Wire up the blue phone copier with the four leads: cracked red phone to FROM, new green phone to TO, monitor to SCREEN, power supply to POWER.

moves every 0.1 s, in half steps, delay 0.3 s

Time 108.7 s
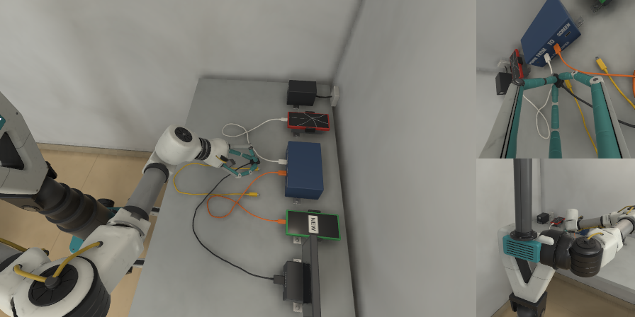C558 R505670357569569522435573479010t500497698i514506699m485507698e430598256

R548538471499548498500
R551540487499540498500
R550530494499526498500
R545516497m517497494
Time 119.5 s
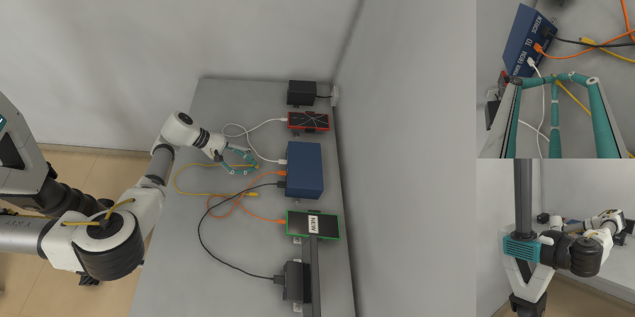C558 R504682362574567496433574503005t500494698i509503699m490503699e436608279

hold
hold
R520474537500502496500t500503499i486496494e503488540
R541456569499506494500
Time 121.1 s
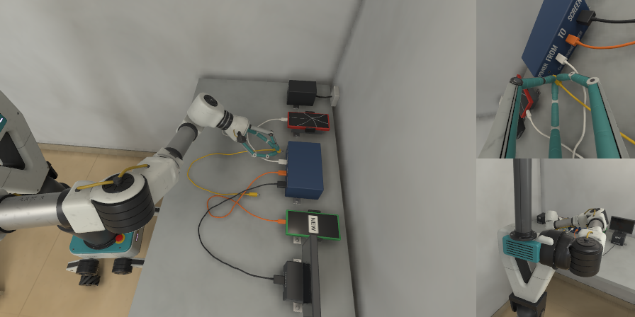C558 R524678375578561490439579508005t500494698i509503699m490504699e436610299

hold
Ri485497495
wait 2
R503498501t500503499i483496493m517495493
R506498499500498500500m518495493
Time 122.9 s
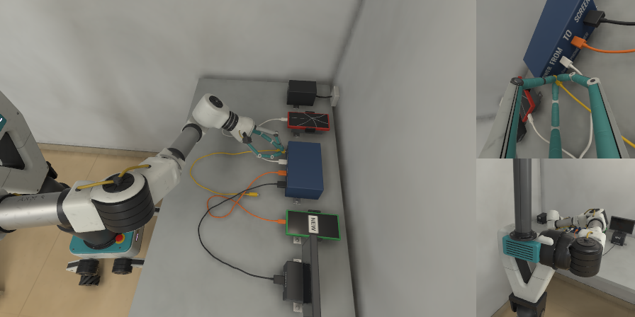C558 R528678375578562491439579507004t500495698i509505699m491505699e436611300

hold
R508498498t500502499i479492491m522492491
R510500498t500505498i475490489m525490489
R512500497m526490488
R514500496i477491490m524492490
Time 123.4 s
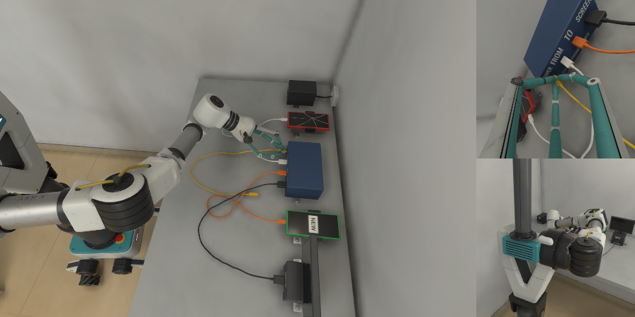C558 R528678375578562491439579507004t500496698i509505699m491505699e436611300

hold
Rm524492490
Rt500503500
Ri476490490
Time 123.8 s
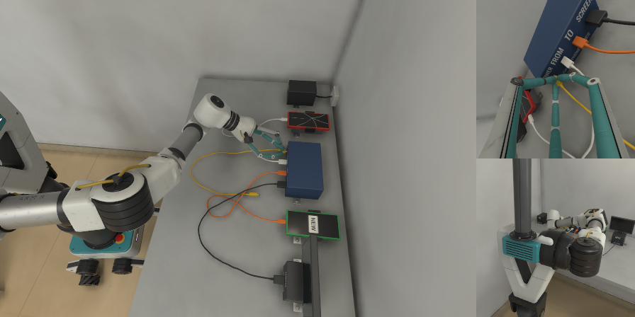C558 R529678375578562491439579507003t500497697i509505699m491505698e436611300

hold
Rm524491489
Rt500504499i474489489m527489488
R512500497t500505498i473488487m528489486
R514498496m528489487
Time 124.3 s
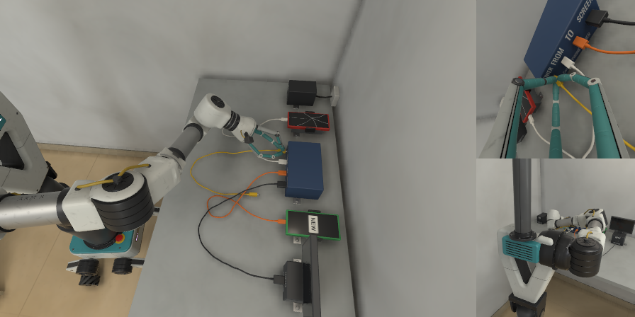C558 R529678375578562491439579507003t500497697i509506699m491506698e436611300

R515498495
hold
R515500495t500504499
hold
Ri472489488
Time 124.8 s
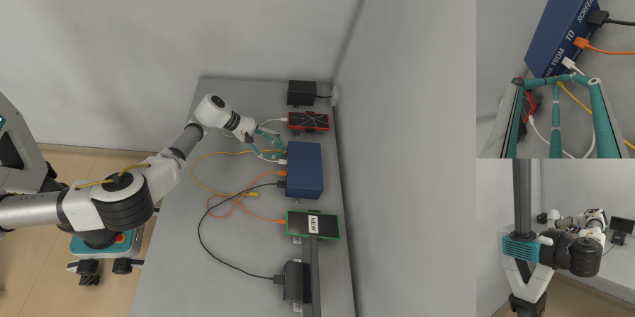C558 R529678375578562491439579507003t500498697i509506698m491506698e436611300

Rm528489487
hold
hold
R505498497t500502499i485494494m515495494
R501498497t500501500i500500501m500500501
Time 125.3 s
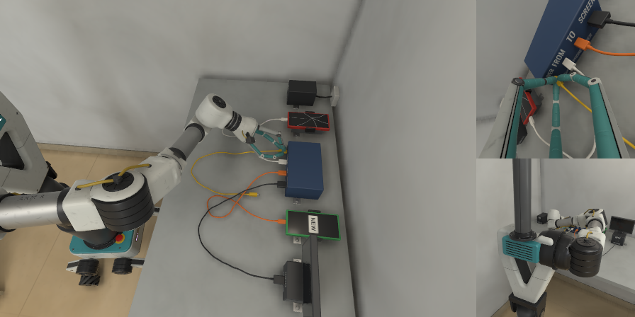C558 R530678375578562491439579507003t500498697i509506698m491506698e435611300

R496500497t500499500i501500500m499500500
R491500500t500498500i501500500m499500500
R485500501t500497500i501501499m500501499
R481496502t500497500i502502499m499502499
R479484503t500490501i504503500m496503500e501486497
R479466503t500489502i503501501m495503501
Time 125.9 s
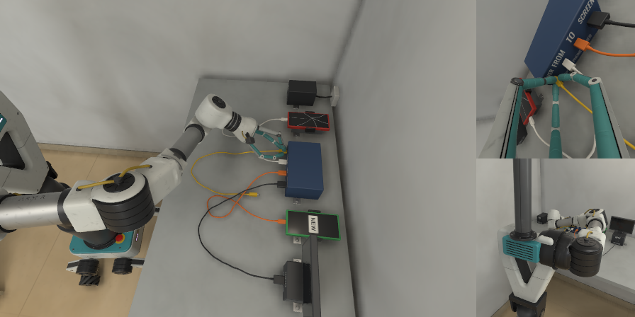C558 R530678374578561491439579507007t500496697i511506699m488507699e436611300

R471442505
R459428502t500500501m500499501
R436444486501506502500t500504500i497498500m503497500
R413472466501512506500t500504500m504497500
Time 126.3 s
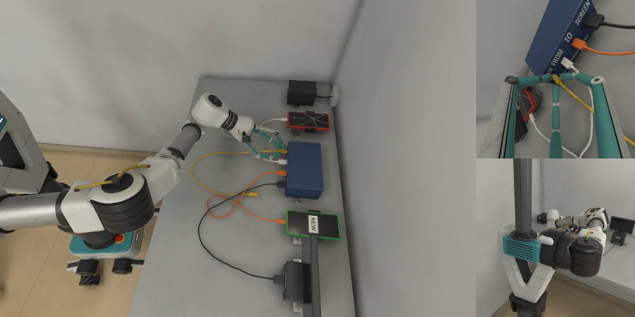C558 R527675375579561491439579507021t500485699i514508699m484510699e436609299

R397498449502516508500t500504500i497498500m504498500e502488448
R388510440502518510500t500504500i497498500m504498500e502492448
R385514439502518510500t500504500i497498500m504498500
R384516437501520511500t500504500i497498500m504498500
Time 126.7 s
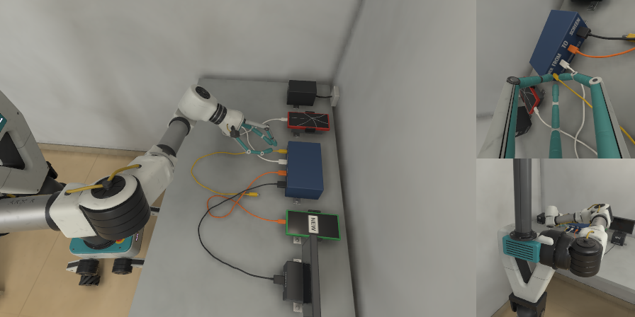C558 R517668372577562489438578509015t500488699i512507699m486508699e436604294

R384516437501520511500t500504500i497498500m504498500
R384518437501520513500t500504500i497498500m504498500
R384518437501520513500t500504500i497498500m504497500
R384518437501520513500i496498500m504497500e497508460
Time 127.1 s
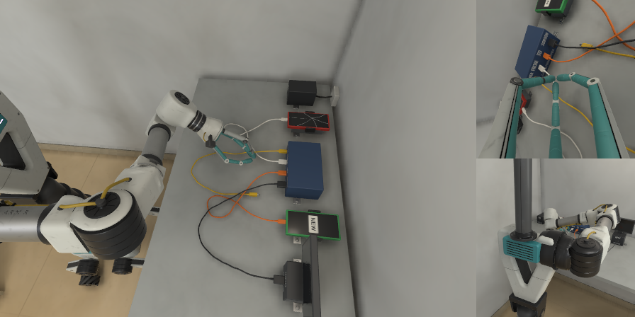C558 R500671362573566483436575517005t500493699i508504699m491505699e436603286

R384518437501520511500i496498500m504497500e496478469
R390520439501518511500i498499499m503498499e495448480
R411530447502516508500t500506498i494496497m507496497e496456486
R438542456501512506500e497482488
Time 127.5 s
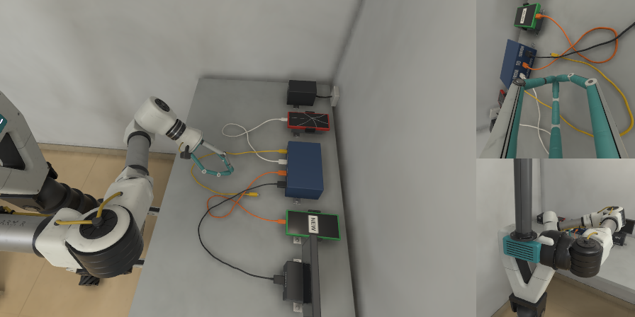C558 R482674352567571478433570524000t500495700i506504700m494504700e436604279

R469554471t500506498
R491554485
R501548493499502503500
R503536496
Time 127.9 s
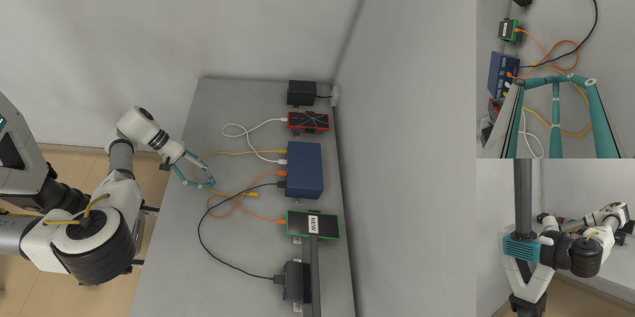C558 R469678344563573474433568530000t500496700i506503699m495504700e435599276

R502522499
hold
Rt500507497i492495497m508494496
Rt500512495i487493494m513492494
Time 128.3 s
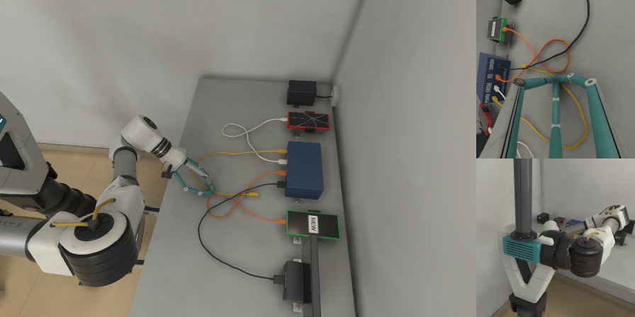C558 R468687341561574472432567531000t500496700i506503699m495504700e435602276

Rt500513495i485492494m515491494
Ri486492494m514491494
R496500502
R486500509
R473500517
R461500525
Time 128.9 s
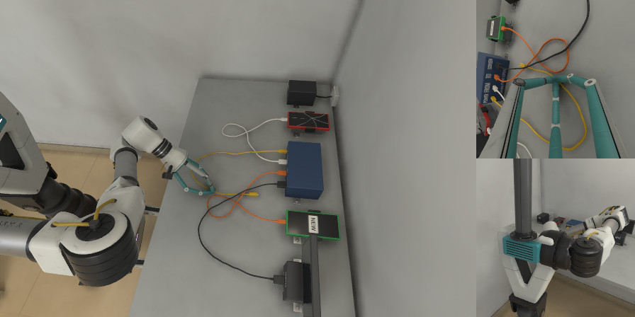C558 R468687341561574472432567531000t500496700i504503699m496503699e435603276

R455500528
R454500528
R455500530e503490543
R455500530e502474546
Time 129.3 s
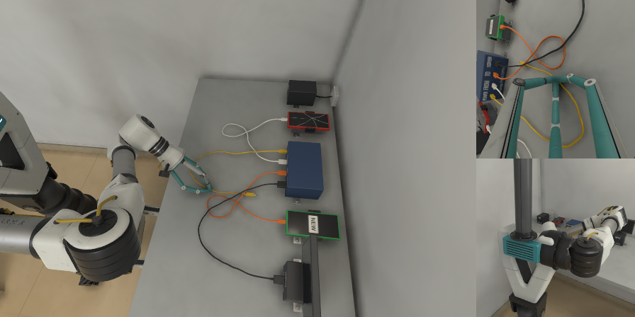C558 R465687344561574472433567531000t500496700i504503699m496502699e436604278

R453500531e502470546
R452500529e500466547
R454500528e498464552
R454500528e497470550
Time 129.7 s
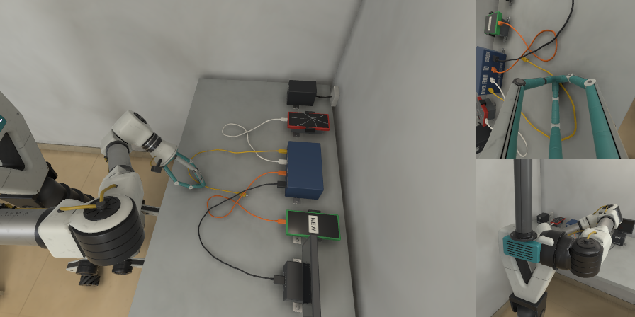C558 R458687348561574472433567531000t500495700i504503699m496502699e436603284

R457498527e496480544
R467486520e495468531
R485472511500500500500m514492494e492450521
R513460499497496495500t500507497i493495496m508495496e492438502
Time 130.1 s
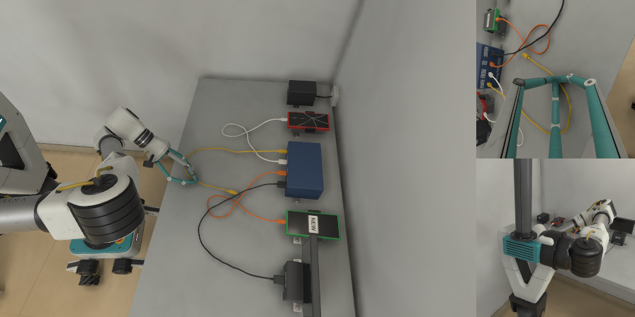C558 R452687352561574472433567531000t500495700i504503699m496502699e436598292

R539454488496490491500t500495499i503501499m498501498
R557452480493484486500t500488500i509505500m490505500
R564454477495482485500t500488500i509505500
R554458479496486486500i507504501
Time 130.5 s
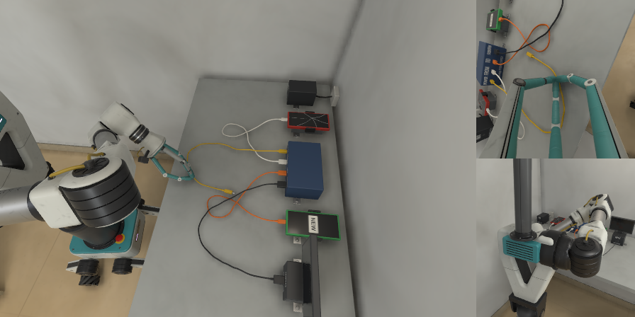C558 R450684353562573473433568530000t500496699i505503699m495503700e435591297

R542466485t500498500m497502500
R523478493
hold
R504494500
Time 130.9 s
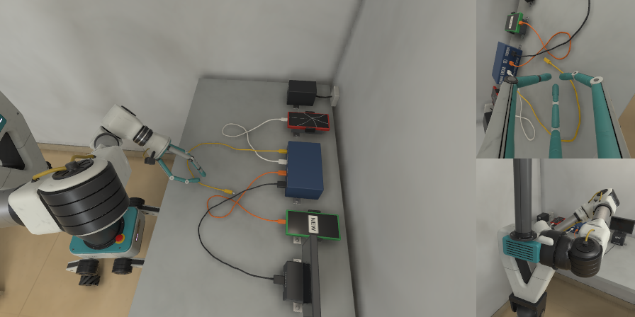C558 R460677350569568476436573522020t500483699i514508699m486508700e434584291

R500496500
hold
hold
hold
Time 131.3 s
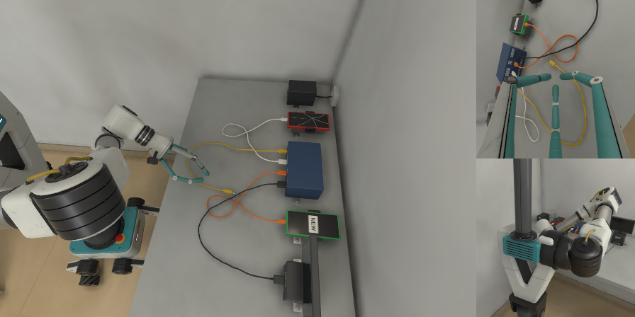C558 R462675349570567477437574521021t500483699i514508699m485509699e433582289

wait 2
R531508486500496500500
R563518470498494501500
R590530456498492501500
R591536455500490500500
R574544465e501522455
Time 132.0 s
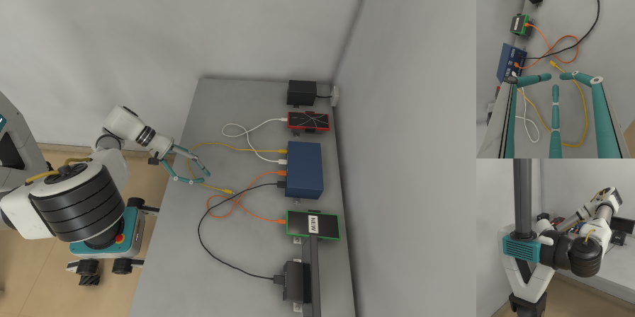C558 R464675348571567477437574521021t500483699i514508699m485509699e433582288

R553548477e503528474
R532546489e507546486
R516542497e508558479
R505530497e506552484
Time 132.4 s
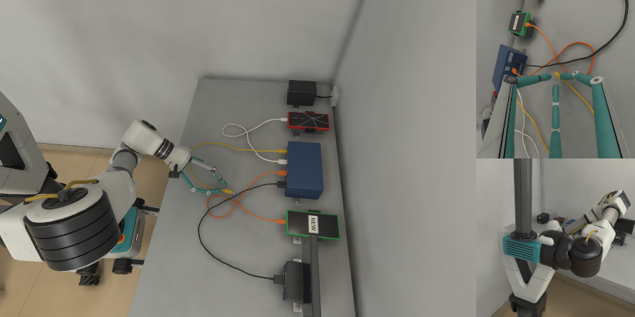C558 R478681342571567480435574518021t500483699i514508699m485509699e433585279

Re503536488
Ri501503501
Rt500505500i497501501m504501501
R502506499
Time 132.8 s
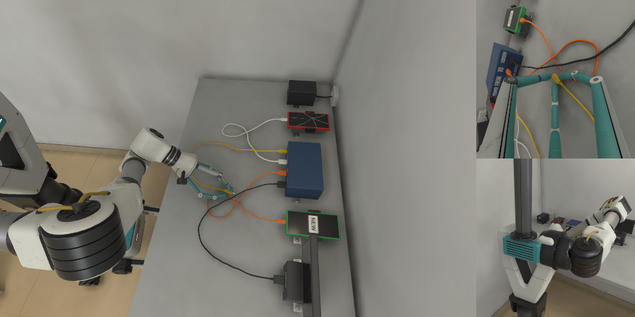C558 R481687341572567480435574518019t500483699i514505698m485506699e434591277

Rt500505500i496501501m503502501
Rt500505500i496502501m504501501
Rt500505500i500504501
Rt500501500i499503501m501503501
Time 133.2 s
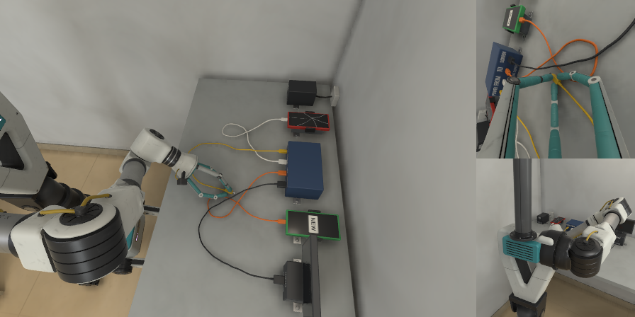C558 R481688341572567480435574518011t500488699i512503698m489503698e435593276

Rt500506498i492499498m507500498
Rt500510496i487496496m512496496
R500500500t500511496i486495495m513496495
R498492501
R498482501
R498472501
R498464501
R498460501
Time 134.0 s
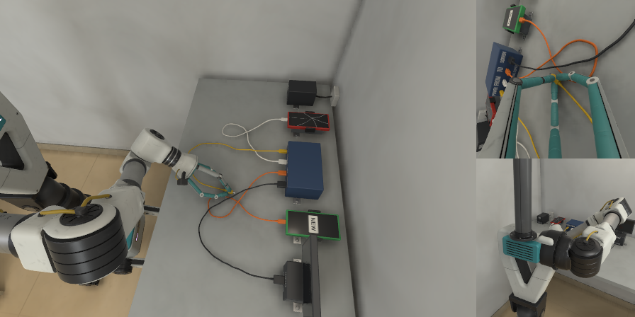C558 R481688341572567481436574518006t500492699i510502699m490502699e435593276

R497466504
R497472504
R497482504
hold
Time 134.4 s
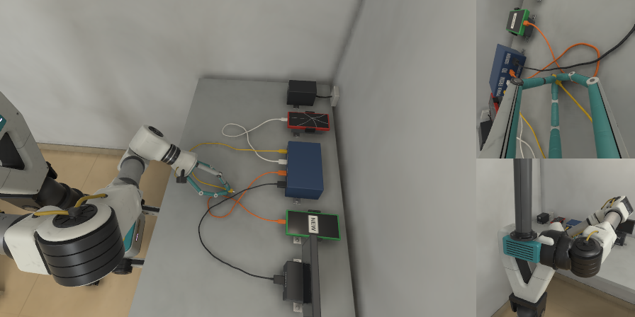C558 R481684341572567480435574518004t500495698i510503699m490503699e434591275

hold
hold
hold
R506470522499496498500
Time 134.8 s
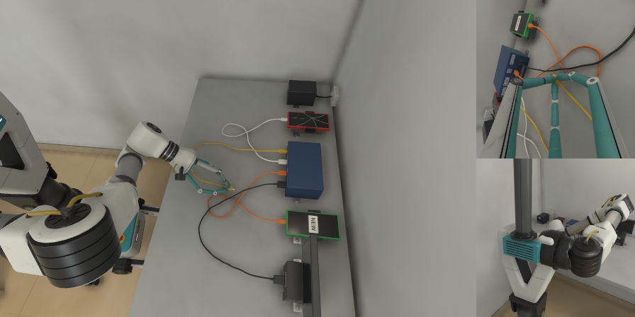C558 R481680341572567481435574518004t500495698i510503699m490503699e434589274

R515446542498492496500
R536434563497488493500
R554442572498486492500
R575460575498486492500
R588472576498484492500e503498545
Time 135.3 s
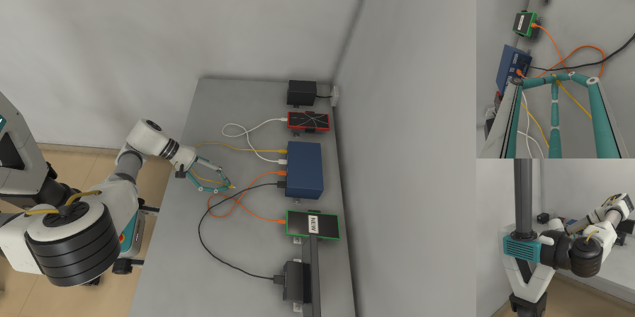C558 R482677343572567481436575517004t500495698i510503699m490503699e433587275

R596480577498484492500e504504547
R594484573498484492500
R569488554
hold
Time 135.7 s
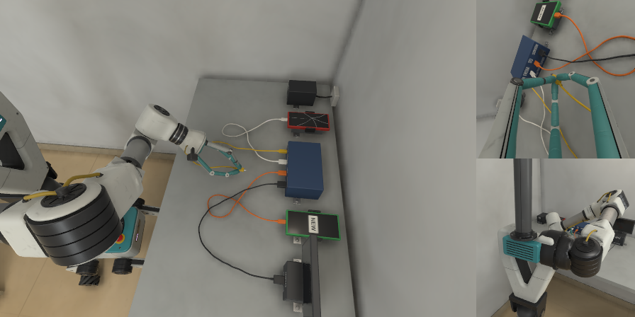C558 R492670354576564486437577511004t500495698i510503699m490503699e434584282

hold
hold
hold
hold
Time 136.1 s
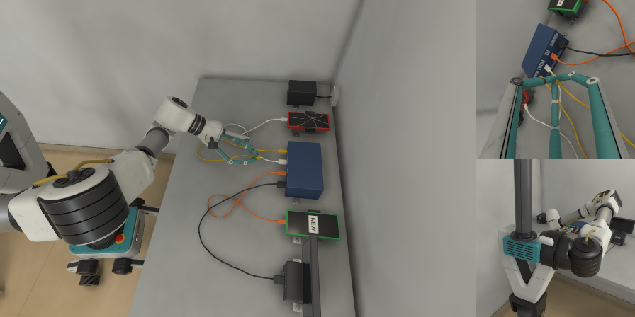C558 R505668363578561490439579506004t500495698i510503699m490503699e434585288

hold
B501505500
B502515500
B504527499
B505537499
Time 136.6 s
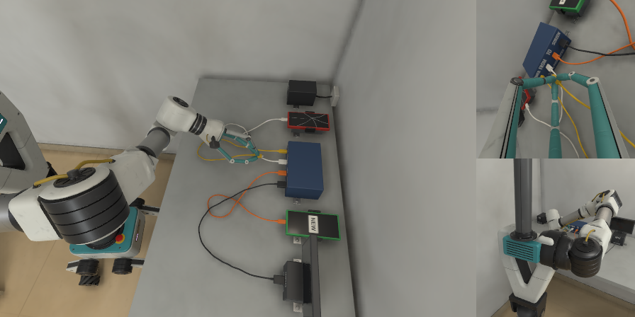C558 R505668364579561491439579506004t500495698i510503699m490503699e434585288

B507547499
B508554500
B509560499
R499498503 B510564499
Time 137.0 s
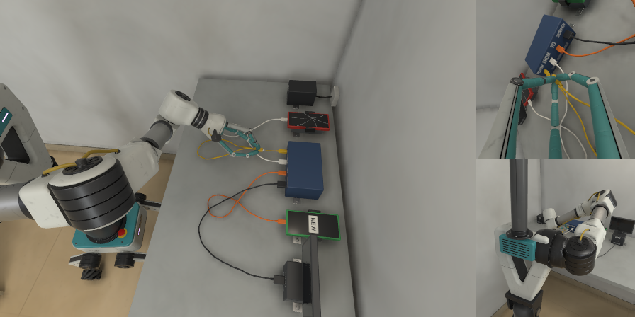C558 R507668372579561491439579507004t500495698i510503699m490503699e435586299

B510567499
B510568500
B510568499
B510565499
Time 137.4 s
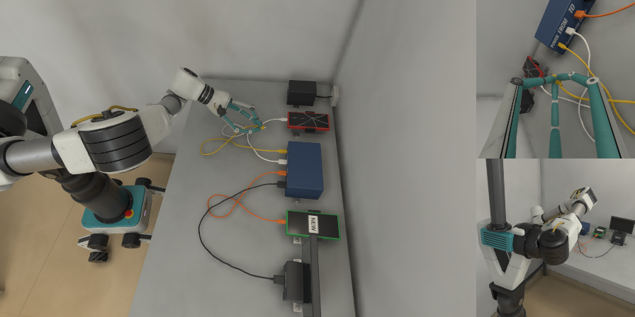C558 R510668398579561490439579506004t500495698i510503699m491504699e438586324

B509561499
B508554500
B507546500
B506537500
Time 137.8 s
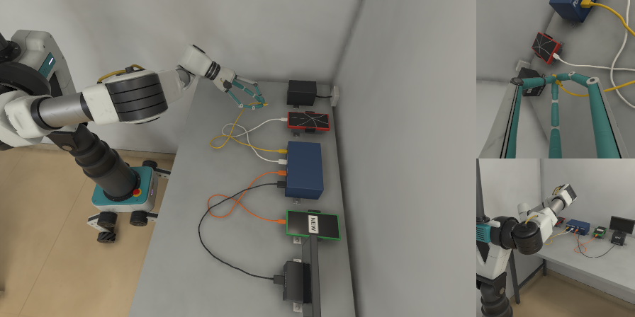C558 R513668426579561490439579507004t500495698i510503699m491504699e441585351

B504528500
B502517500
hold
hold
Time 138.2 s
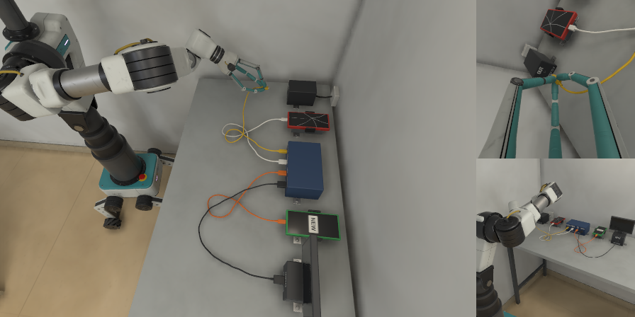C558 R516668447579561490439579506004t500495698i510503699m491504699e444585370

hold
hold
hold
R497498504 B500500500
